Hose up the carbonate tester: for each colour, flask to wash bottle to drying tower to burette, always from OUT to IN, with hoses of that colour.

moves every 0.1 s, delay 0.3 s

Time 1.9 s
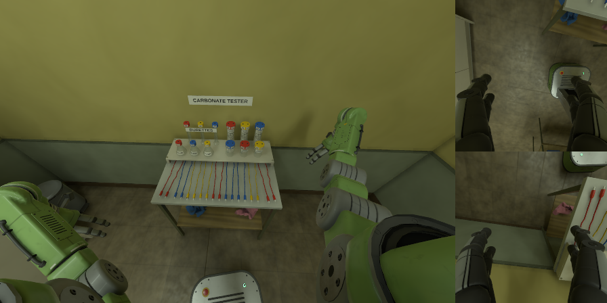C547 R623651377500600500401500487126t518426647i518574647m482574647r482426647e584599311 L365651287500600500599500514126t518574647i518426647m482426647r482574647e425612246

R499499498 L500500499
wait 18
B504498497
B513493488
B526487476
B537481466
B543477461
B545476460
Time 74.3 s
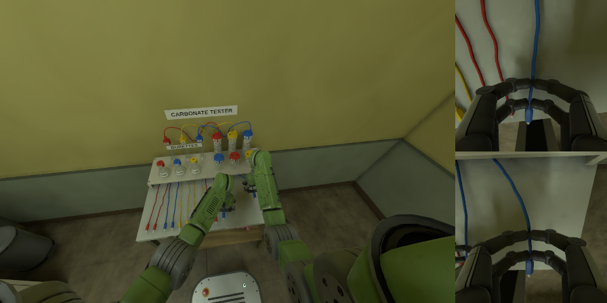C547 R532688353500600502599500514000t518490632i518505632m482506632r482490632e541640276 L492697334500600502600500497000t518509632i518494633m482489633r482507633e461624262

R497474523528508500500e501506487 L485468536527497500500e491504484
R496473524530507499500e500511476 L485469537529497500500e495501490
R496473525530507498500e500507484 L486470537529498500500e492510485
R496470527529506498500 L486471534529498501500
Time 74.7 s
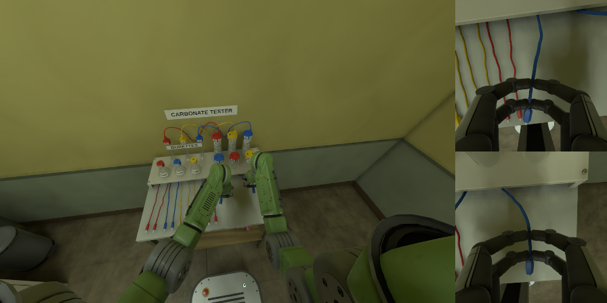C547 R532680361500596528600499505000t518490632i518505632m482506632r482490632e541643269 L488682348500596529600500500000t518509632i518494632m482490632r482506632e458624258

R495465531529505498500 L485471530529497501500
R495460536528504497500 L484471524528497501500
R495455541526503496500 L484470518526497501500
R494451544525502496500 L484470514525497502500
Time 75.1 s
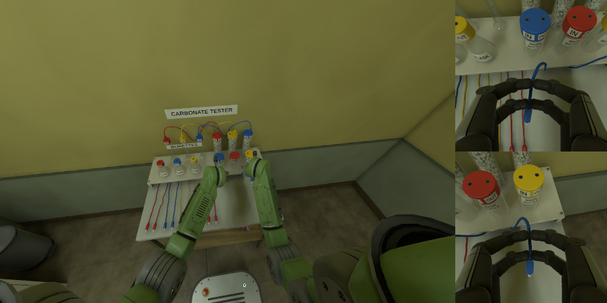C547 R530667374506577564600496495000t518490632i518505632m482506632r482490632e541645262 L482668365498577564600500504000t518509632i518494632m482490632r482506632e455627252

R495451545525502496500 L484471513525497502500
R495453545524501496500 L485473512524498502500
R495458546523501496500 L486476512522498502500
R495469546521500496500 L489484510518499502500
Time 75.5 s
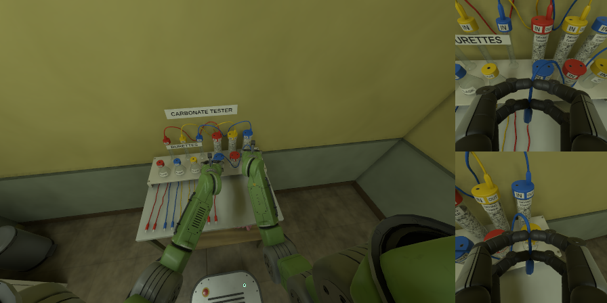C547 R528647392512549586599495489000t518490632i518505632m482506632r482490632e538644269 L475655373493549587600500508000t518509632i518494632m482490632r482506632e452632246

R495481545518500496500 L491491509514499502500
R496490542515499497500 L493496507511499501500
R496494539513499498500 L495499506509500501500
R496497529510499498500 L496501505507500501500
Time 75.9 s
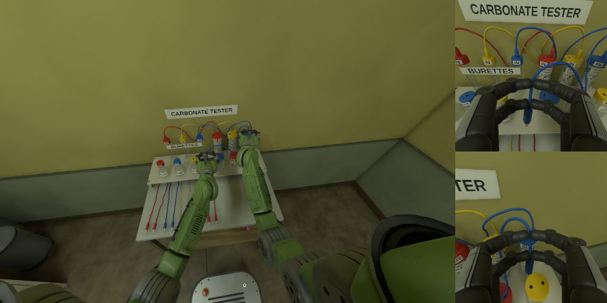C547 R526631411515520597599494486000t518490632i518505632m482506632r482491632e535640280 L470645378491523597600500510000t518509632i518494632m482490632r482506632e451636245

R497498519507499498500 L497500504506500500500
R500499510504500499500t500507496i500490494m500490494r500510495 L498499502505500500500
R501499505t500505497i500493496m500492496r500508497 L499499501
R500499502501500500500m500493496r500507497 L499499500502500500500
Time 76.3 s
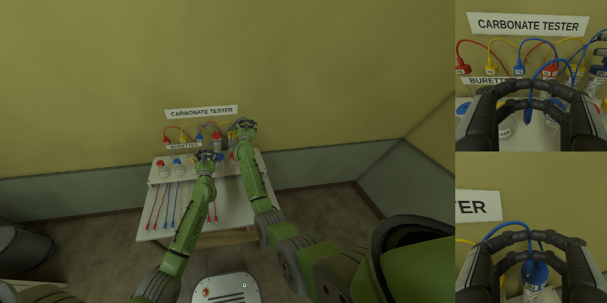C547 R524629425514503599599493486000t518490632i518505632m482506632r482491632e533636289 L468645381490511599599500510000t518509632i518494632m482490632r482506632e451639245

R500499500
hold
Rr500507496
hold
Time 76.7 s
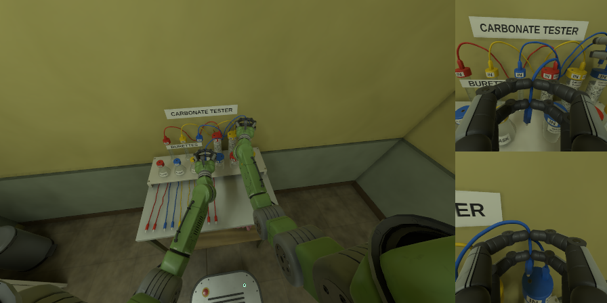C547 R524629428514500599599493486000t518490632i518506632m482506632r482491632e533635291 L467645382490507599599499510000t518509632i518494632m482490632r482506632e451640246

hold
R500500497499500498500r500508496
R499501495499500497500i500492495m500492495
R499503495499500497500
R499505497499500497500r500508495
R500505500m500491495
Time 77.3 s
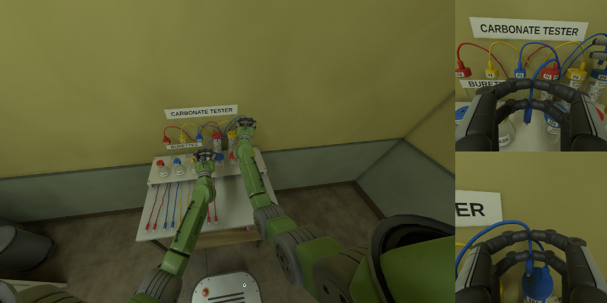C547 R524629428514500599599491486000t518490632i518506632m482506632r482491632e533635290 L467645382490507599599499510000t518509632i518494632m482490632r482506632e451640246

R501506502t500506496r500509495
R501507503
R501506502i500491495
R500504499t500505497i500492496m500492496r500508496
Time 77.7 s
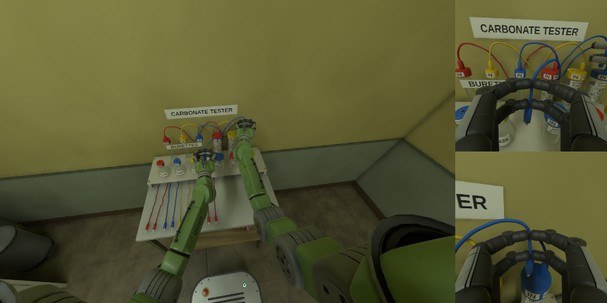C547 R524631427514501599598488486000t518490632i518506632m482506632r482491632e533635290 L467645382490507599599499510000t518509632i518494632m482490632r482506632e451640246

R500504497t500506496i500492495m500491495r500509495
R500504497i500491494m500490494
Rt500507496i500490494r500510494
Rt500507495i500489493m500489493r500511493
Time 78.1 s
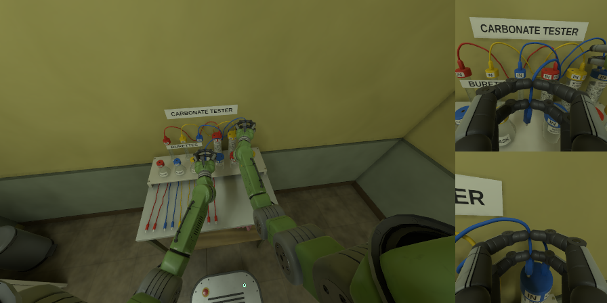C547 R524632428514500599598488486000t518490632i518506632m482506632r482491632e533635291 L467645382490507599599499510000t518509632i518494632m482490632r482506632e451640246

Rt500508495m500488493
R501505499t500509494i500486491m500486491r500514492
R501512499t500514490i500479485m500479485r500521486
R501520498t500518487i500474479m500474479r500526480
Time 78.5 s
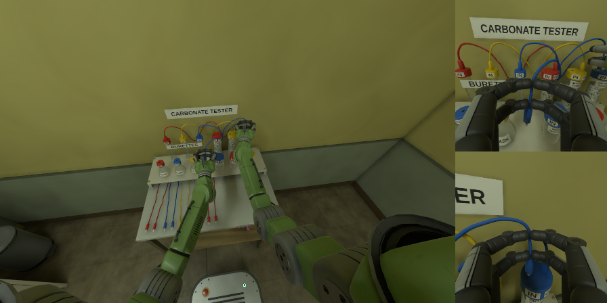C547 R524633428514500599598488486000t518490632i518506632m482506632r482491632e533635291 L467645382490507599599499510000t518509632i518494632m482490632r482506632e451640246

R501523497t500518486i500474478
R501528497m500474479r500526480
R501528498
R502531497
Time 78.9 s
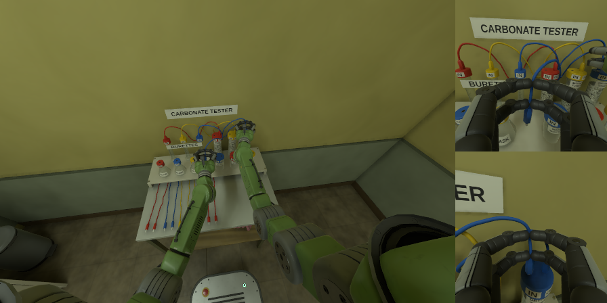C547 R524635429514499599598488486000t518491631i518506632m482506632r482491631e533635292 L467645383490507599599499510000t518509632i518494632m482490632r482506632e451640247

R502532497
hold
hold
R502520499
